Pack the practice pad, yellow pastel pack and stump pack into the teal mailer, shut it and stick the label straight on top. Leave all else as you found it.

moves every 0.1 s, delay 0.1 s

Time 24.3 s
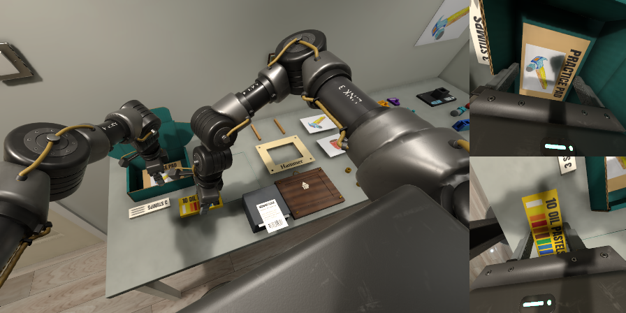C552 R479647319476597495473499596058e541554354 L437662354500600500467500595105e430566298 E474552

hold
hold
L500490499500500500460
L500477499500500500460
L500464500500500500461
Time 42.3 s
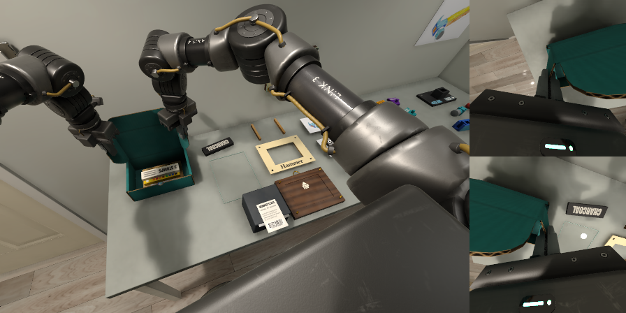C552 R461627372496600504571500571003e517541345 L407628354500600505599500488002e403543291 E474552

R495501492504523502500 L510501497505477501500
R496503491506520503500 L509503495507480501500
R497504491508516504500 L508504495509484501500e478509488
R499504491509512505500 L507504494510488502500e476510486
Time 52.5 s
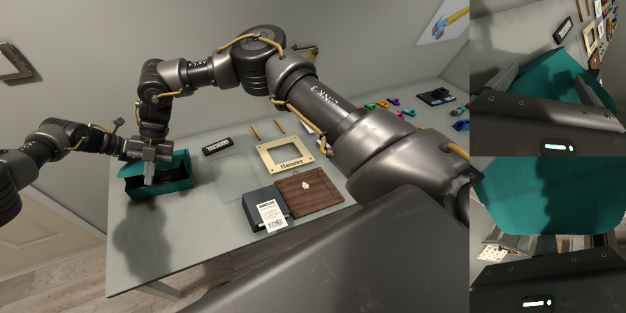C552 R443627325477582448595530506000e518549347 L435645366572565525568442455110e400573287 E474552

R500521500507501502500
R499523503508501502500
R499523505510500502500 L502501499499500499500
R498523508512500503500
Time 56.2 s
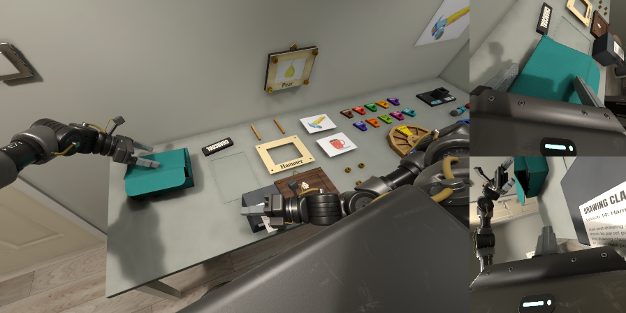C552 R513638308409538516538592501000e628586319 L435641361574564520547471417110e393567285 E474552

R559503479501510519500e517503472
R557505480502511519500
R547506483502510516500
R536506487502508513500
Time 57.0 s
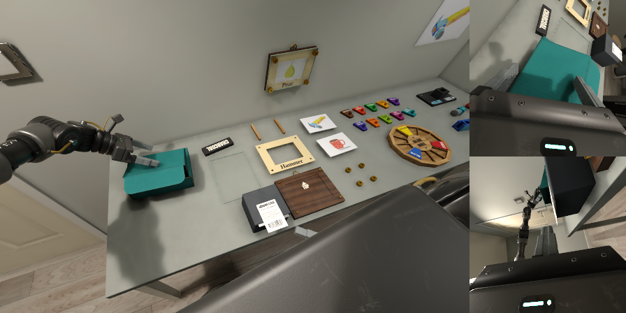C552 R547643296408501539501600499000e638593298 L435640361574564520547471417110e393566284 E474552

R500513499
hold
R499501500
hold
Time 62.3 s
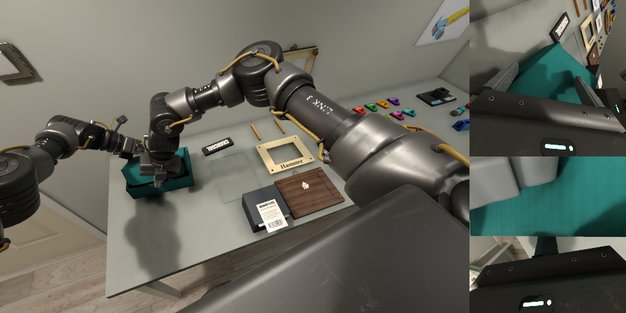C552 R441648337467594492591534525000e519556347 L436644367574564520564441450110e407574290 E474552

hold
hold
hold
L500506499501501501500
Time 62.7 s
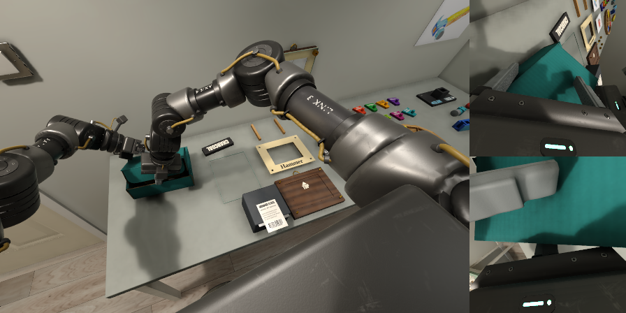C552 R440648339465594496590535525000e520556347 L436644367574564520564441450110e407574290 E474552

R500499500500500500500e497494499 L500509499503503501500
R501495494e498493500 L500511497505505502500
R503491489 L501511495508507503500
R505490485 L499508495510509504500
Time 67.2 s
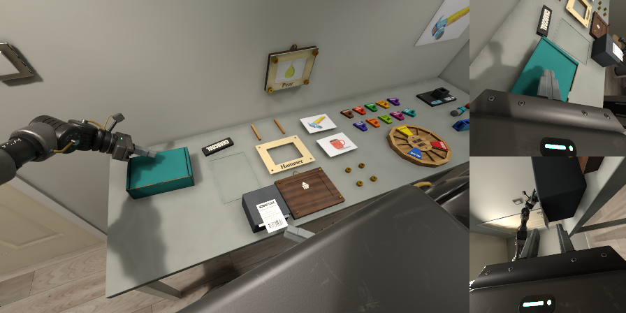C552 R541648299408500539500600500034e635599296 L435640362574564519547471417000e394566285 E474552

R485499506
R486499505
R491500503
hold
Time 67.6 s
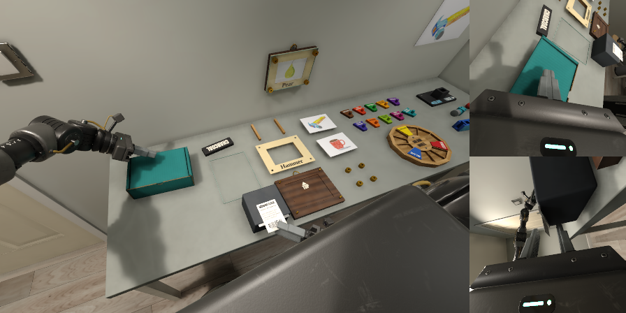C552 R535648301408500539500600500034e633601297 L435640362574564519547471417000e394566285 E474552

L500500500
hold
hold
R500500500500500500466
hold
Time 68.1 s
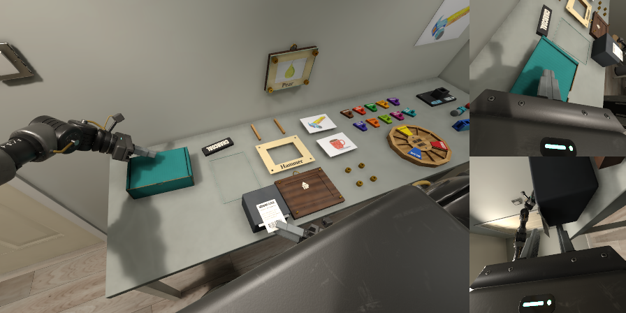C552 R535648301408500539500600500034e633601298 L435640362574564519547471417000e394566285 E474552

hold
hold
hold
hold
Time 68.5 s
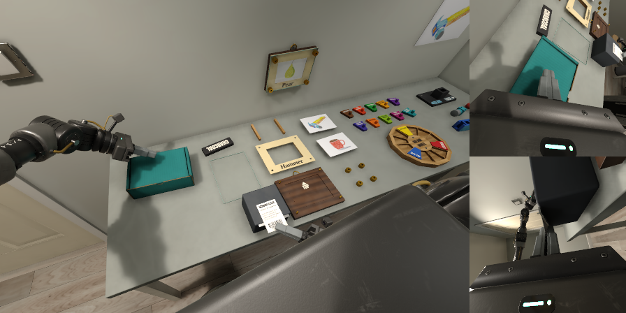C552 R535648301408499539499600500001e633601298 L435640362574564519547471417000e394566285 E474552

R500497499 L498501499497496501500
R501489498 L496502496491490503500
R500481498 L493501493485483505500
R499480498499500500500 L491501491480476507500
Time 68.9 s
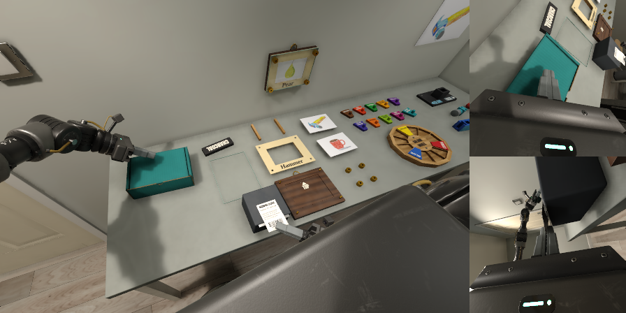C552 R535645301408500539500600500000e634600298 L434640361570568521555466424000e392565284 E474552

R493482502498500499500 L490500492478471507500
R484486508496500499500 L491500495478469506500
R471487516493500498500 L491498499479468504500
R459485523490500497500 L491496502480466503500
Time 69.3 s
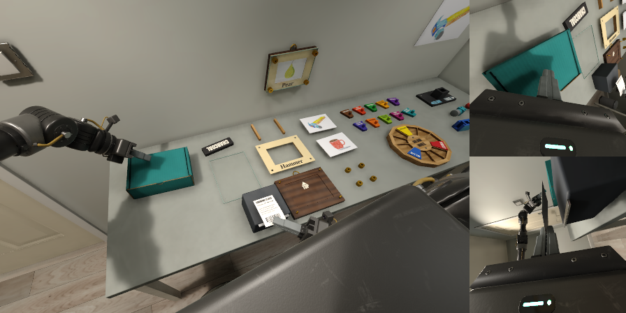C552 R530638303408503539501600496000e635596300 L430641358555580524582455465000e388560282 E474552

R451484527488500497500e481507524 L490495504481465503500
R448485528488500497500e474511528 L490494505482464503500
R447487528488500496500 L490492506483464503500
R446489529488500496500 L490491506484464504500
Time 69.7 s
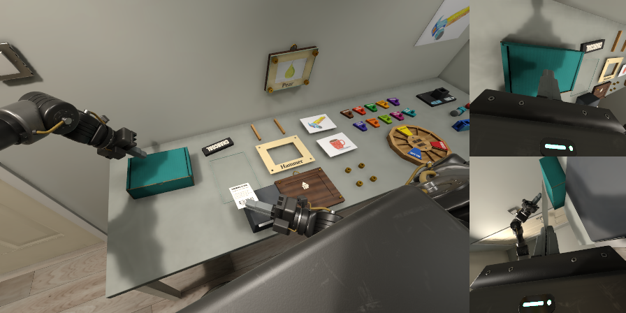C552 R511632314408513538505598480000e628599309 L426638360539589525587456521000e389557283 E474552

R446491529488501496500 L490491506486467504500
R446494529489501496500 L491493505488473505500
R445496529490501496500e450502538 L493495503492482504500
R444497530490501497500e447495540 L497497501496491502500
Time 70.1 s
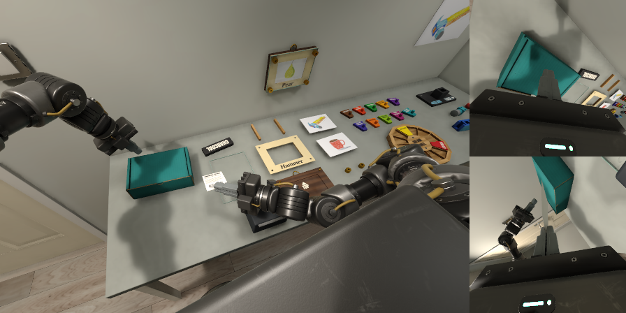C552 R488629326410523536510593464000e612604322 L422635362523595521571469563000e396554288 E474552

R445499529491501497500e448490537
R445501528491502497500e447486534
R446502528492502496500e446484530
R446503529492502496500e446482526 L500500500
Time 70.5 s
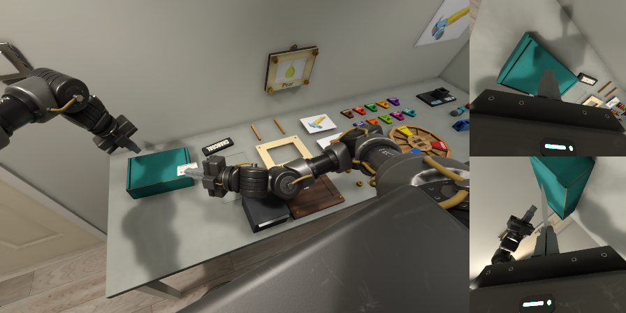C552 R466629338411531534512587452000e590601337 L422635362521596520569471566000e398553289 E474552

R446504529492501497500e447483521
R448504527492501497500
R456504523494501497500
R467502517495501497500
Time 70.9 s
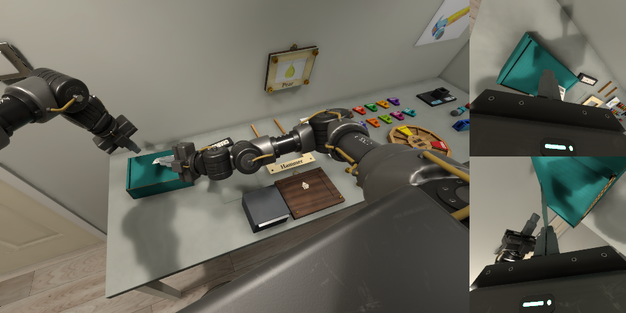C552 R444630349413538532515581443000e569594345 L422635362521596520569471566000e399553289 E474552

R481502509497501498500
R493500504
hold
R501500500
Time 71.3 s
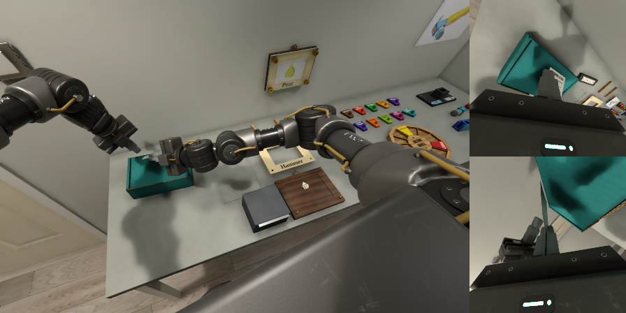C552 R437631353415541532516579440000e559592347 L422634362521596520569470566000e399553289 E474552

hold
R500501499
R499506499501502498500
R499511499501505496500 L501501500
R499513497 L508504501
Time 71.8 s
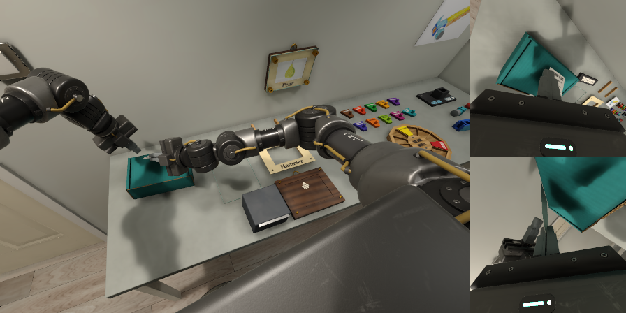C552 R437632353415542533516579441000e558593347 L421634362521596520569470566000e398553289 E474552

R500513495500503498500 L515508502
R502513495 L521510503
R502512495 L523512503
R502511495e500505497 L522513503
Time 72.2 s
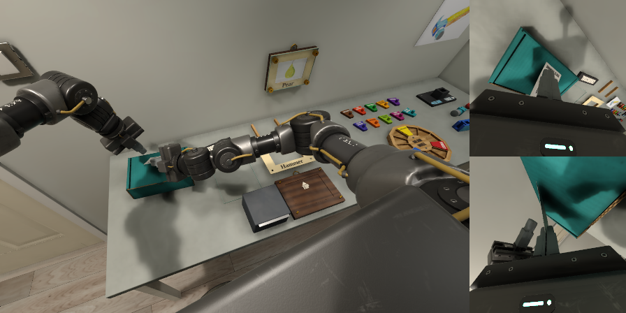C552 R436637352418545537516579440000e556596345 L427637363522596520569470566000e401555290 E474552

R501511495e499504497 L520513503
R501511495 L515514503
R501510496 L510515502
R501506497 L506514501
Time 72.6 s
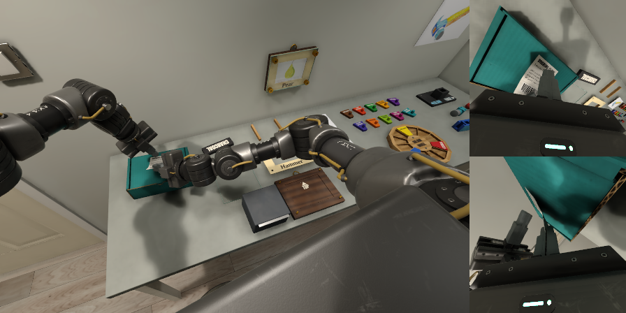C552 R437642350418545537516579440000e556599343 L435643364521596520569471566000e407559293 E474552

L503512501
L501510500
L500508500
L500505500
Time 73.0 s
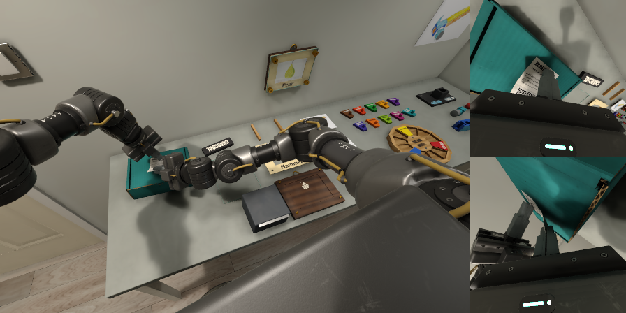C552 R437644349418545537516579440000e556600343 L436648365521596520569470566000e410563293 E474552

hold
hold
R500500500500500500513
hold
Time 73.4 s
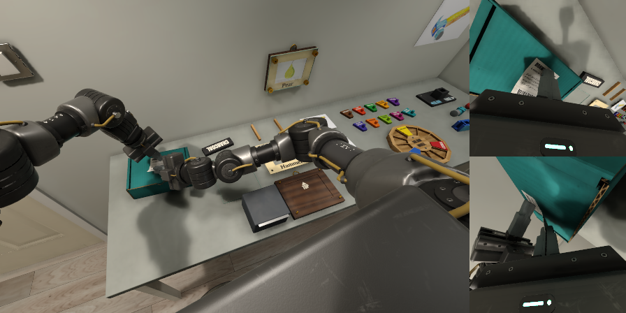C552 R437644349418544537516579440000e556600343 L436649365521596520569470566000e410563293 E474552

hold
hold
hold
hold
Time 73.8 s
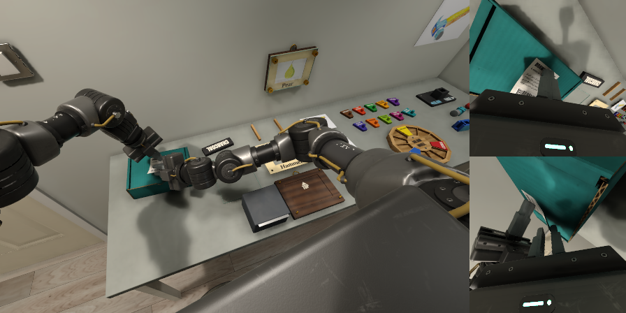C552 R437643349418544537516579440014e556600343 L436649365521595520569470566000e410563294 E474552

R504498499
R511494495
R517491493
R519491493
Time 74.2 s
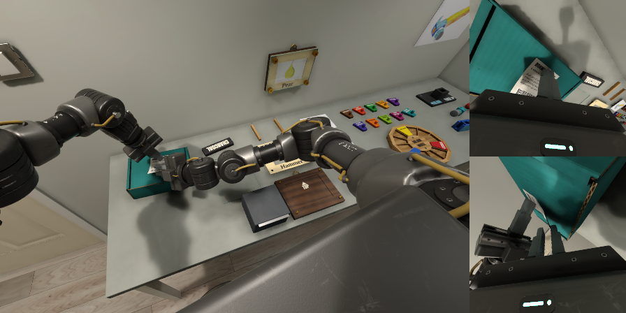C552 R440642348418544537516579440014e558600343 L436649365522595520569470566000e410563294 E474552

R517493497500499500500
R514497505499499499500
R512501514498498497500
R512505523497498496500
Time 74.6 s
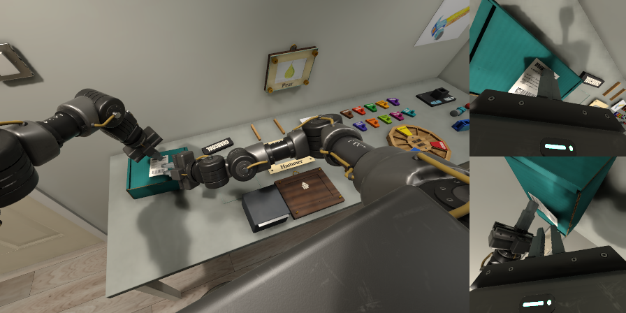C552 R447639348418545536517578440014e565598344 L436649365521595521569470566000e410563294 E474552

R513507527497497496500e511482509
R513507528497497496500e510481509
R511508523497498496500
R507509514
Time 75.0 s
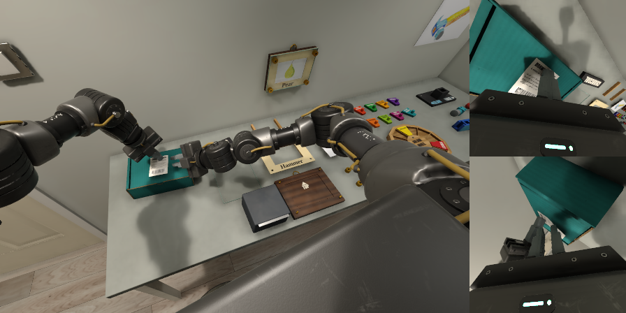C552 R452642358420551531524575438014e569591347 L436648365521596520569470566000e410563294 E474552

R503511507499499499500
R501513502
R500511501 L504503501
L511503503
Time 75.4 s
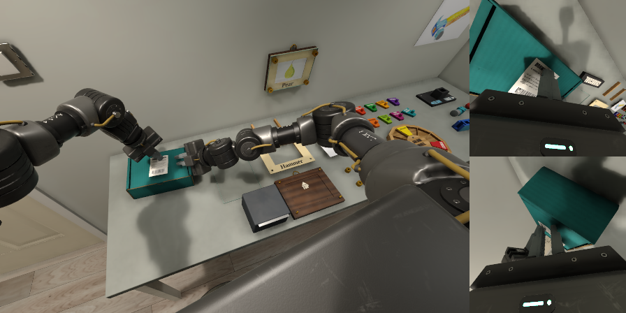C552 R453646361420552529525574437013e570591348 L436649365521596521569470566000e410563294 E474552

L516503504
L516504504
L506503502
L494503499
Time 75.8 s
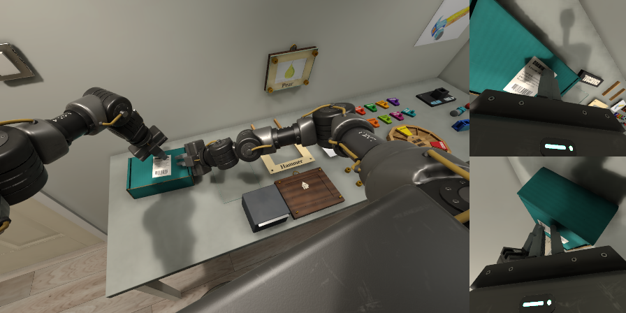C551 R453646361420552530525574437012e570591348 L440649366520596521569471567000e413563295 E474552

L483504496
L473503493
L472503492
L479501493
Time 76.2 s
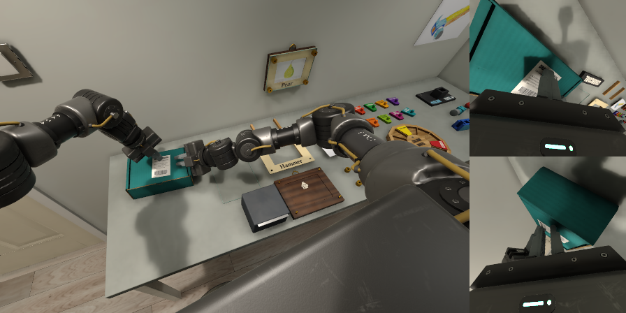C552 R453646361420552529525574437012e570591347 L434648365522595521569469566000e408563293 E474552

L489500491
L497498486
L502499484
L503502486
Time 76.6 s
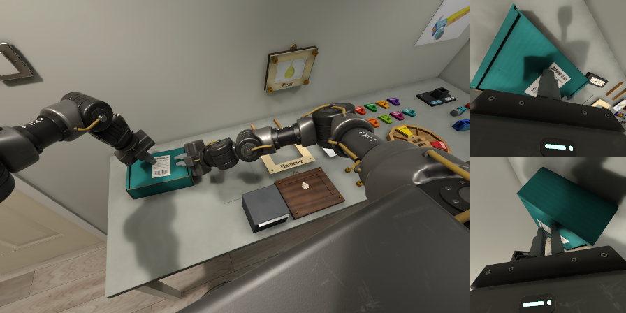C552 R453646361420552529525574437012e570591347 L431648360521596520569470566000e402563290 E474552

L505505491
L510504498
L516503502
L524503505
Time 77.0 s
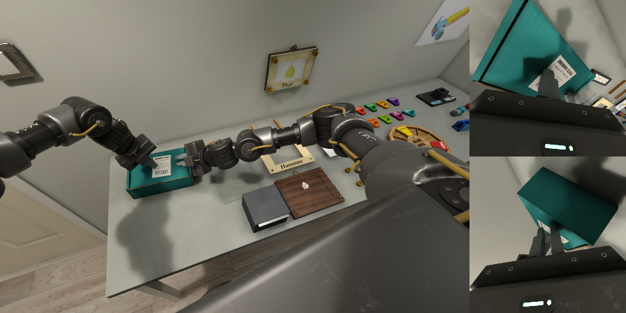C552 R453646361420552530525574437012e571591347 L434649357521596521569471566000e398563288 E474552

L527503507
L526503507
L519502503
L513499497
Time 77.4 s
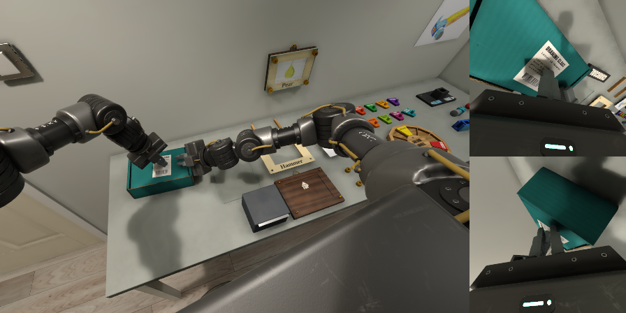C552 R453646361420552530525574437012e570591347 L443649359521596521569471566000e404564291 E474552

L507498490
L504499485
L502502485
L499505489
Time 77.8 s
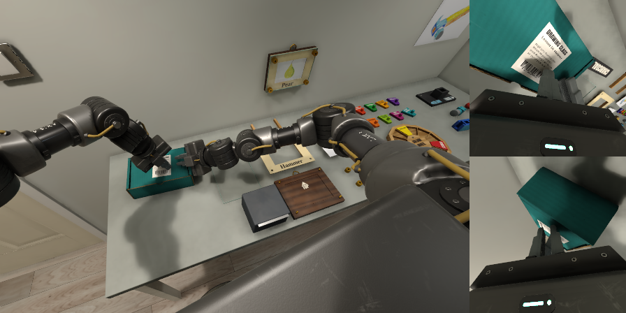C552 R453646361420552530525574437012e570591347 L446648354521596520569471566000e402564290 E474552

L493505493
L484504494
L476504493
L471504492
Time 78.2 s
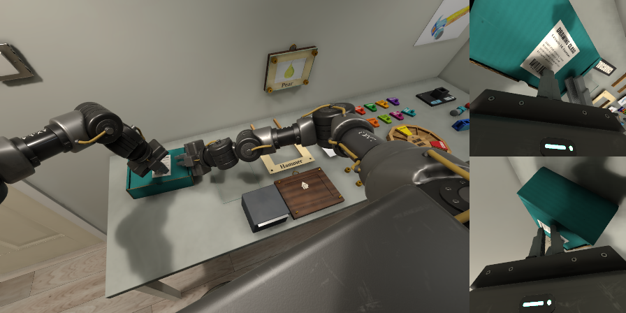C552 R453646361420552529525574437012e570591347 L443649351522595521569470566000e397565287 E474552

L474502494
L481499496
R501502500 L489493498
R503496499 L497484500
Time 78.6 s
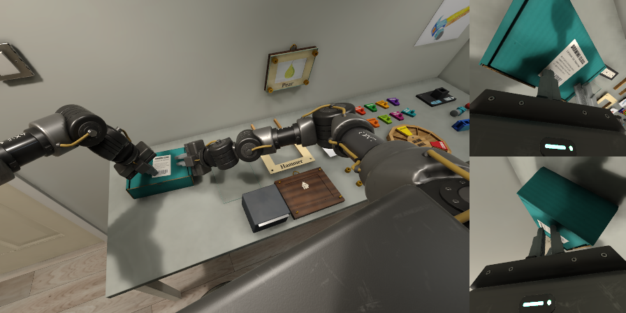C552 R453646361420552529525574437012e571591347 L435649349522595521569470566000e392565284 E474552

R506490498 L499484501
R507485497 L500490500
R505486497
hold
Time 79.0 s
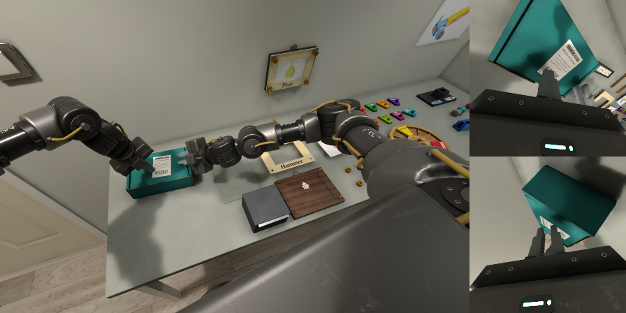C552 R455641360420553529525573437014e573589348 L434644348521596520569471566000e390561283 E474552

hold
hold
R500500500
R501498500500500500540 L500498500500500500540
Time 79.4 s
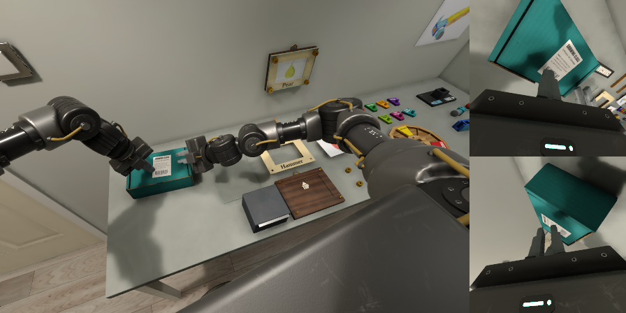C552 R456641359420553529526573437014e574588348 L434644348521596520569470566000e390561283 E474552

R505490500500500500540 L497492498500500500540
R511480500500500500540 L492484496500500500540
R519471499500500500540e520478505 L485476492500500500540
R526466498500500500540e526473505 L479473488500500500540
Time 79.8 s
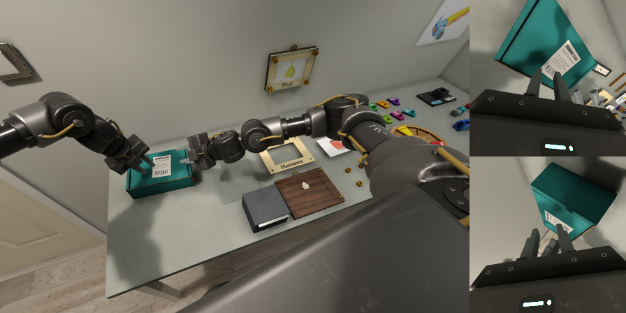C552 R459635359420553529526573437042e576586348 L432639347521596520569470566031e389559282 E474552

R533465497500500500532 L471474485500500500540e476480482
R536468495 L466479482500500500527
R532474496 L462482481
R525481497 L461484480
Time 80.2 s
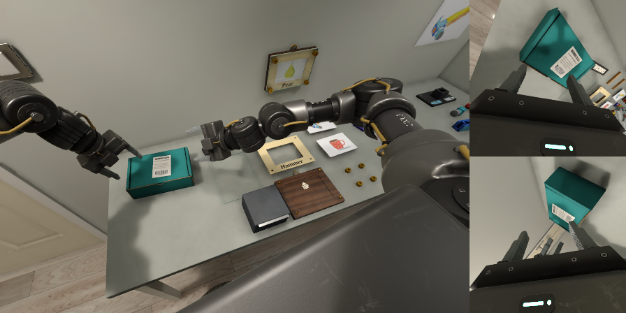C552 R472622358420553530525573437081e588575349 L420630341521596521569470566080e379552275 E474552

R513490498 L461483481
L462485482
L469488485
L478491490
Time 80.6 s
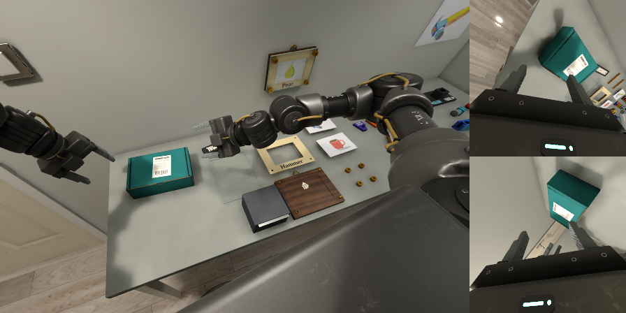C552 R477618357420553529525573437081e595571348 L404623334521595521569470566080e369548264 E474552

L489495494
R501500500 L496498498
hold
hold
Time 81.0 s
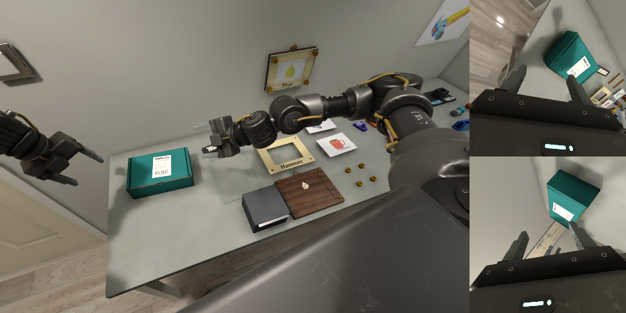C552 R477618357420553529525573437081e595571348 L400621331521595521569470566080e366547260 E474552

hold
hold
hold
hold
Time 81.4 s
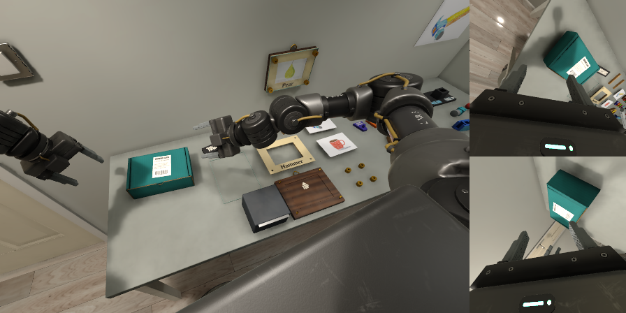C552 R477618357420553529526573437081e595571348 L400621331521596520569470566080e366547260 E474552

hold
hold
hold
hold
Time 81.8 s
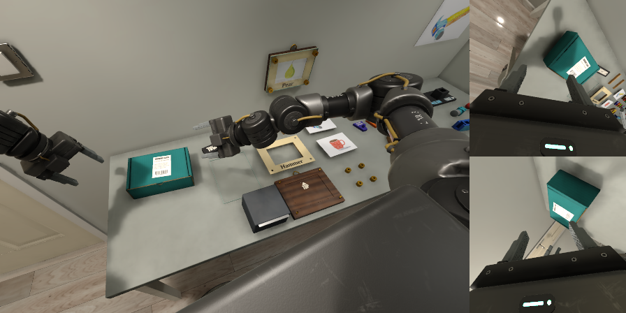C552 R477618357420553529525573437081e595571348 L400621331521596520569470566080e366546260 E474552

done
